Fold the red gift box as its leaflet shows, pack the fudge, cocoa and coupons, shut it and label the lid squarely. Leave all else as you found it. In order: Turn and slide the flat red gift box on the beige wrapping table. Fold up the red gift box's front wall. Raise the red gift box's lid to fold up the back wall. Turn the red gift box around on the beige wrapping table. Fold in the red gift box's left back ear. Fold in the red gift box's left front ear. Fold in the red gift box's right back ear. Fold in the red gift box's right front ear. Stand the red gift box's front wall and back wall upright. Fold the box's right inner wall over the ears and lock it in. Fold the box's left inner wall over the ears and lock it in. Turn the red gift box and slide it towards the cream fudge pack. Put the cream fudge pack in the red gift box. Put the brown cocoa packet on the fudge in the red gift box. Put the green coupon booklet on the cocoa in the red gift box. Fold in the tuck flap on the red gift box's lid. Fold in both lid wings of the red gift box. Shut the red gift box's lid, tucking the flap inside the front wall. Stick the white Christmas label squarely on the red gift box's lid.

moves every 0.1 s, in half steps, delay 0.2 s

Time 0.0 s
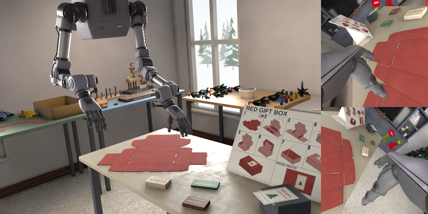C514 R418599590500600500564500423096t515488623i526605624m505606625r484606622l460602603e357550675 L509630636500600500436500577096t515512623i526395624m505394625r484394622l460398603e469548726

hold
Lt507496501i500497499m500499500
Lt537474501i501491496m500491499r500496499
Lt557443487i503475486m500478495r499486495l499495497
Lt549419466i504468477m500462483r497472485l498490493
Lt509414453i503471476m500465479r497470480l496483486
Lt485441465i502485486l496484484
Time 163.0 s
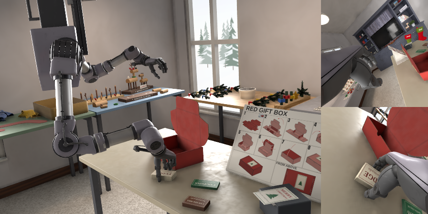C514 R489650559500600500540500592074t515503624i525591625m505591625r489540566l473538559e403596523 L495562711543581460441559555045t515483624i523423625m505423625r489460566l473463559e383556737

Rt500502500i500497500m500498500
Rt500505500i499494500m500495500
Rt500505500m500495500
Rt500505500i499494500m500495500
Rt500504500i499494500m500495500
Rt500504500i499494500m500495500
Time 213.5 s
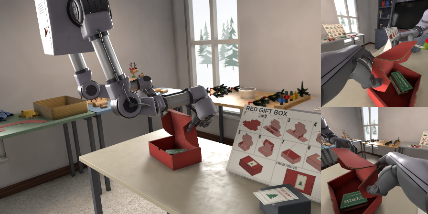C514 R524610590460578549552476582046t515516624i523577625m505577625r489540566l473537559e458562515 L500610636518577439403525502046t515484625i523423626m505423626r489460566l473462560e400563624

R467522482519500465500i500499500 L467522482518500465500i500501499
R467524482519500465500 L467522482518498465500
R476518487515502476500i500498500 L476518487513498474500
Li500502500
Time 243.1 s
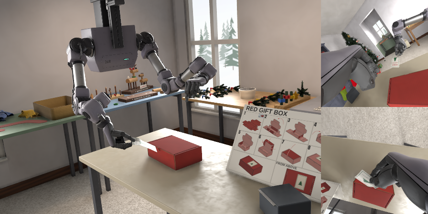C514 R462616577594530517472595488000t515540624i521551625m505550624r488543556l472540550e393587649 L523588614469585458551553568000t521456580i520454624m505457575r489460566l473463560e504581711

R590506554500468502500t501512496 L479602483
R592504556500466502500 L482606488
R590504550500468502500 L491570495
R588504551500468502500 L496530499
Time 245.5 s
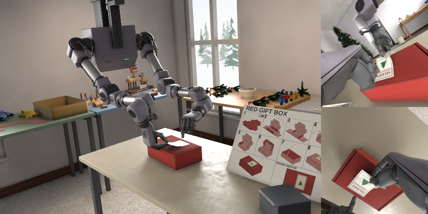C514 R494629597573549548463587467000t515540624i521551625m505550624r488543556l472540550e426575653 L517627610470587460553550569000t521456580i520454624m505457575r489460566l473463560e501580707

hold
L500500500
hold
R500502502498500502500 L500508500
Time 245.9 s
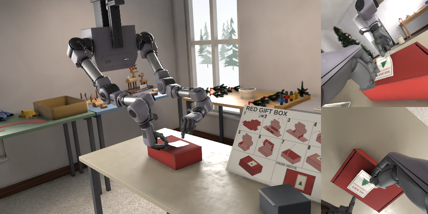C514 R494629597572550548462586467000t515540624i521551625m505550624r488543556l472540550e426575654 L517627610469586460552550569000t521456580i520454624m505457575r489460566l473463560e501580707

R500502502496502503500 L500514500
R501502504496502503500 L500518500500498498500
R501502504496502503500 L500518500
L498522502
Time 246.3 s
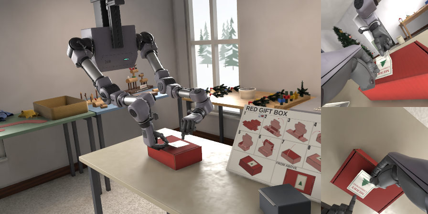C514 R494629597572552546461585465000t515540624i521551625m505550624r488543556l472540550e427576655 L517629610470586460552550569000t521456580i520454624m505457575r489460566l473463560e501579707

L500524502
L500516502
hold
L498498500
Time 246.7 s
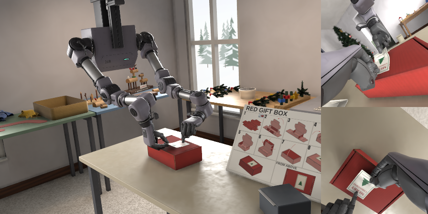C514 R494630597572553545460584465000t515540624i521551625m505550624r488543556l472540550e427576656 L517632610470586460552550569000t521456580i520454624m505457575r489460566l473463560e502578706

L494490499
L485488490
L478494485
L482506486
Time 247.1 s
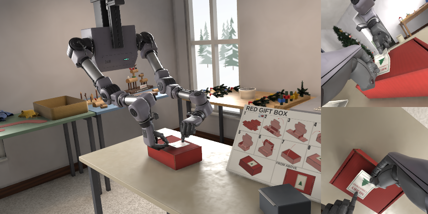C514 R494630597572553545460585465000t515540624i521551625m505550624r488543556l472540550e427576656 L515631609470587460552550569000t521456580i520454624m505457575r489460566l473463560e501579706

L491518495
L498516500
L500506500
L498498500
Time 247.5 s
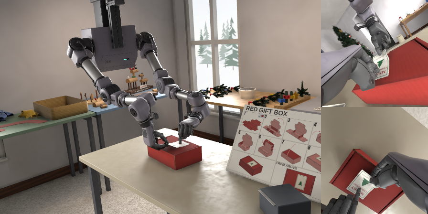C514 R494630597572553545460585465000t515540624i521551625m505550624r488543556l472540550e427576656 L513633607470586460552550569000t521456580i520454624m505457575r489460566l473463560e500578704

L496490499
L485488490
L476492483
L480508487
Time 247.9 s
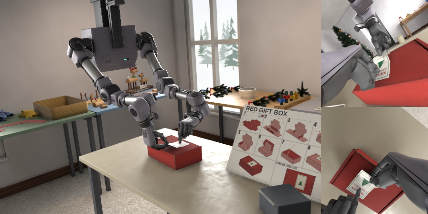C514 R494630597572553545460585465000t515540624i521551625m505550624r488543556l472540550e427576656 L512631607470587460552550569000t521456580i520454624m505457575r489460566l473463560e499578705

L491518495
L500514500
hold
L498498500
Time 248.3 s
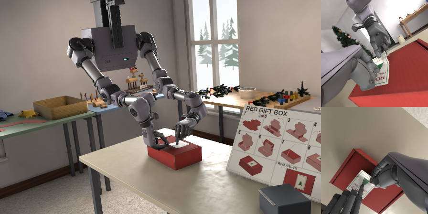C514 R494630598572553545460585465000t515540624i521551626m505550624r488543556l472540550e427576656 L509633605470586460552550569000t521456580i520453624m505457575r489460566l473463560e498577703

R500498500 L496490499
R502498502498500502500 L485488490
R504498501497500505500 L477492483
R502498502497500505500 L482506486
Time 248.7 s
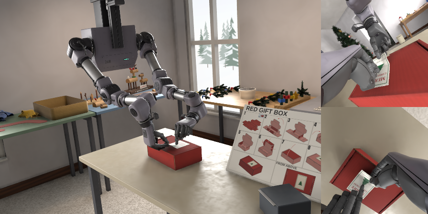C514 R494630598571554545459584464000t515540624i521551626m505550624r488543556l472540550e427576656 L508631604470587460552550569000t521456580i520454624m505457575r489460566l473463560e496578703

Rm500496498 L491518495
L498516500
hold
hold
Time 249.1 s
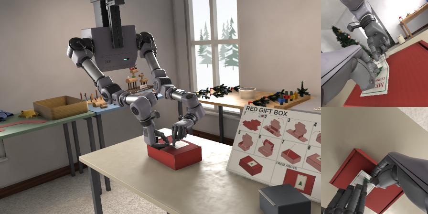C514 R495630598570556544458583463000t515540624i521551626m505550624r488543556l472540550e428576657 L505633602470586460552550569000t521456580i520454624m505457575r489460566l473463560e495577701

hold
R500498500498500502500t500506498i500496498m500498499 L500506502i500498501
R502494502499500504500t500499500i500499500m500499500
R502492502499500504500i500501500m500501500
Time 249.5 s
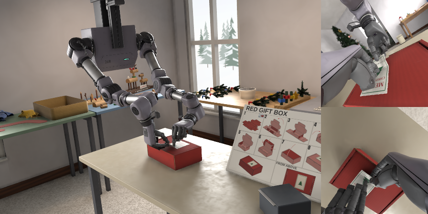C514 R495630598570556544457582463000t515540624i521551625m505550624r488543556l472540550e428575657 L505633602470586460552550569000t521456580i520454624m505457575r489460566l473463560e495577701

R500494500499500504500
R500494500496500503500t500500499i500502500m500501500 L498508500
R500492500496500503500t500499500m500501500
R498492500498500502500t500495500i501506500m500505499 Li500501500
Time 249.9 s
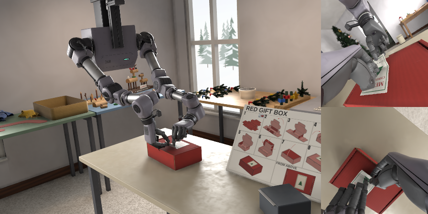C514 R495629598568559543455581462000t515538624i521553626m505552624r488543556l472540550e430575657 L505633602470586460552550569000t521456580i520452625m505457575r489460566l473463560e496577701

R498492500498500502500t500492501i501510499m500510500r500498505l500499504
R498492500498500502500t500492500i501514499m500513500r500499505l500499505 L498506502
R500492498498500502500t500495500i501509498m500511500r500499505l500499505 Li500502499
Rr500499505l500499504
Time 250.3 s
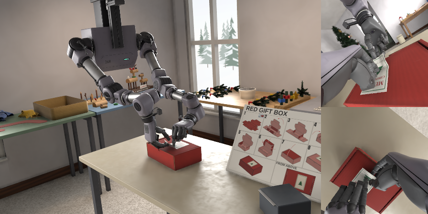C514 R495627598567561542453579460018t515531625i522565626m505563625r488541560l473539554e430575658 L505633602470586460552550569000t521456580i521452625m505457575r489460566l473463560e496577701

R497496496i500501498m500502500r500499505l500499504
Ri500498499m500497501 Li500502499
Ri500496499m500495501
Ri500495500
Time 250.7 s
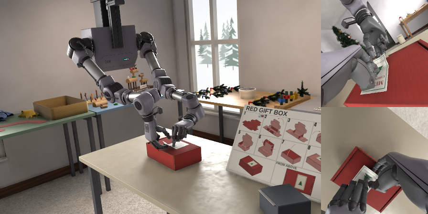C514 R496627599567561542453579460026t515529624i523571624m505569625r489540565l473538559e431575659 L505633602470586460552550569000t521456580i520452625m505457575r489460566l473463560e496577701

Ri500496501m500497500
Ri500497501m500497499
R489500491i500497501
R476500485m500497498
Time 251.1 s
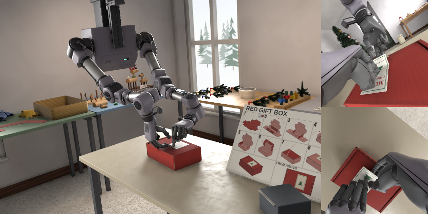C514 R495626598567561542453579460022t515529624i522566625m505565626r489540566l473538559e431575658 L505633602470586460552550569000t521456580i520452625m505457575r489460566l473463560e496577701

R467498478i500497500
R462496475502500500500i500497499
R449488467505500493500i500497499
R434476459508500487500i500497499
